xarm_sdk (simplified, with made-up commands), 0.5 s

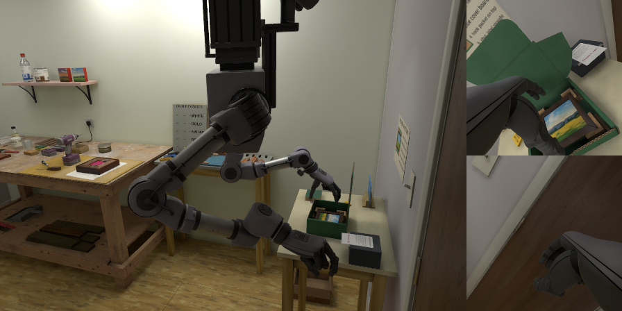R 238 -350 222, 40 -15 -91, 85 -31 42, 28, tips 15 26 125, 22 68 125, 5 68 125, -11 40 66, -27 38 59. L 354 248 145, 3 7 -100, -96 29 -1, 96, tips 15 10 123, 26 -104 124, 5 -106 125, -11 -40 66, -27 -37 60. Base. Camera 70 -1099 811, -8 94 -32, 100 8 -4
right.set_servo_cartesian([238.4, -350.2, 222.4, 155.0, 0.2, 70.1])
right.set_gripper_position(244)
right.move_thumb(14.9, 25.6, 124.7)
right.move_index(22.4, 68.2, 125.2)
right.move_middle(5.0, 68.0, 125.2)
right.move_ring(-11.3, 39.9, 65.8)
right.move_little(-27.1, 37.7, 59.3)
left.set_servo_cartesian([353.8, 248.2, 145.0, -179.4, 4.6, -107.1])
left.set_gripper_position(850)
left.move_thumb(15.4, 10.4, 123.4)
left.move_index(25.8, -103.7, 124.5)
left.move_middle(5.0, -105.6, 125.4)
left.move_ring(-11.3, -40.0, 66.5)
left.move_little(-27.0, -37.4, 59.7)
base.move(0.0, 0.0, 0.0)

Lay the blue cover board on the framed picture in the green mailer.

right.set_servo_cartesian([238.5, -349.3, 222.2, 155.0, 0.1, 70.1])
right.set_gripper_position(247)
right.move_thumb(15.0, 25.6, 124.8)
right.move_index(22.3, 68.3, 125.2)
right.move_ring(-11.4, 40.1, 65.9)
right.move_little(-27.1, 37.7, 59.4)
left.set_servo_cartesian([399.0, 347.0, 143.9, -176.0, 10.2, -107.8])
left.set_gripper_position(513)
left.move_thumb(15.5, -13.0, 124.3)
left.move_index(23.6, -81.5, 125.3)
left.move_middle(5.0, -85.8, 125.3)
left.move_ring(-11.2, -40.2, 66.4)
left.move_little(-26.9, -37.4, 59.6)
base.move(-0.1, 0.1, 0.0)
